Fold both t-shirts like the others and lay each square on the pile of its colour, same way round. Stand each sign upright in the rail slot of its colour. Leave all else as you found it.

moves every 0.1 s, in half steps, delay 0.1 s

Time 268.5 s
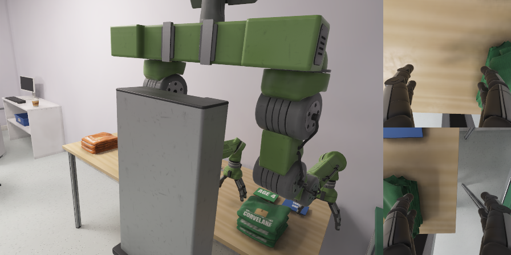C517 R644653454497600496579500438126t519426647i518574646m482574647r482426647e588590405 L561664510499600499580500440126t519573646i518426647m482426647r482574647e503588460

L501510488
L506506487
L507502490
L509498492
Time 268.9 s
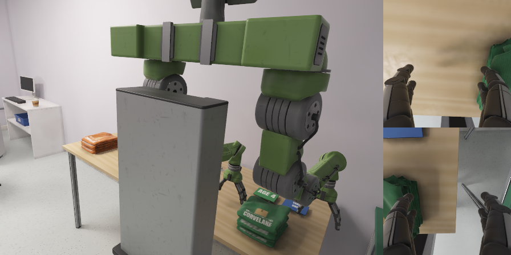C517 R644653454497600496579500438126t519426647i518574646m482574647r482426647e588590405 L561667507500600500580500440126t519573646i518426647m482426647r482574647e503589459

L509498492
L509498492
L507498492
L507498492
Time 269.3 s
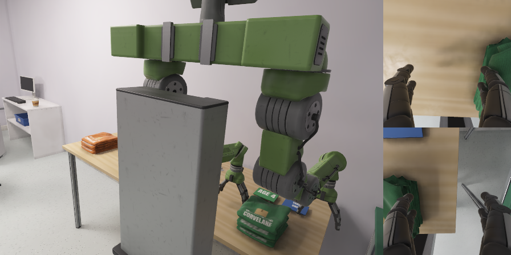C517 R644653454497600496579500438126t519426647i518574646m482574647r482426647e588590405 L563667506500600500580500440126t519573646i518426647m482426647r482574647e504589459

L507500492
hold
Lt500501500
hold
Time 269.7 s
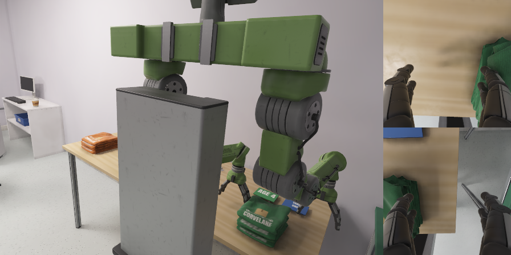C517 R644653454497600496579500438126t519426647i518574646m482574647r482426647e588590405 L565667505500600500580501440126t519573647i518426647m482426647r482574647e505589458

hold
L493498504
L487498509t499501500
L482496511
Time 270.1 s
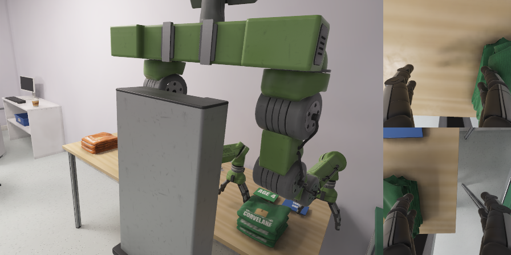C517 R644653454497600496579500438126t519426647i518574646m482574647r482426647e588590405 L564667505500600500580500440126t519574647i518426647m482426647r482574647e504589458

L482496511
L486494513
L491490510t501499500
L495480509498502501500
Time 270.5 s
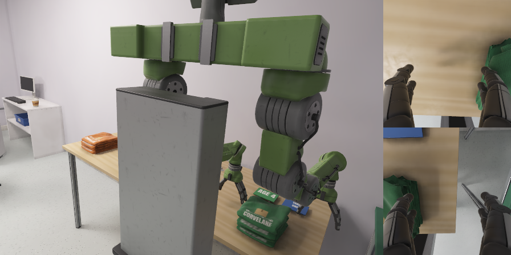C517 R644653454497600496579500438126t519426647i518574646m482574647r482426647e588590405 L561666508500600500580500440126t518575647i518426647m482426647r482574647e503589459

L498470508495502503500
L502460509495502503500
L504456507497500503500
L502456507497500503500
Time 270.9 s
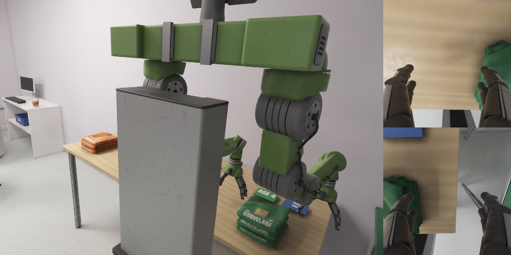C517 R644653454497600496579500438126t519426647i518574646m482574647r482426647e588590405 L561659510498600497579500439126t519574647i518426647m482426647r482574647e504587461

L503462505497502503500
L501476502
L500490500
hold
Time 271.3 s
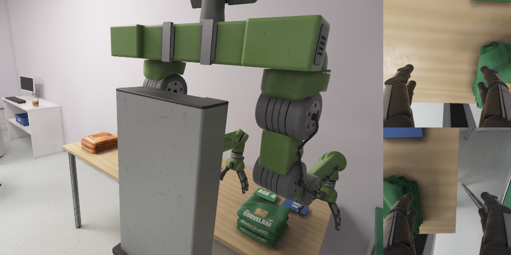C517 R644653454497600496579500438126t519426647i518574646m482574647r482426647e588590405 L562653511497600496579500438126t519574647i518426647m482426647r482574647e506583463

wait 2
R498492499 L503486497
R498486499499500502500 L510472495
R498482499 L515460492
R500480500 L520458489498500501500
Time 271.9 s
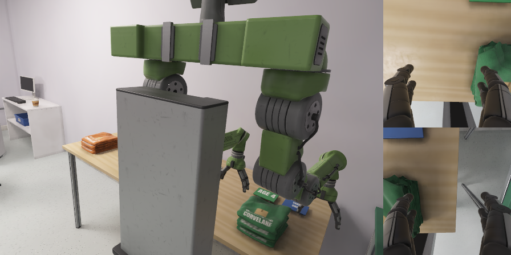C517 R644652454497600496579500439126t519426647i518574646m482574647r482426647e588590405 L563650511497600496579500438126t519574647i518426647m482426647r482574647e507582463

R498478499498500501500 L525460486
R498476499 L529464486
R500472500 L533470481498500501500
R498472499498500501500 L538474478
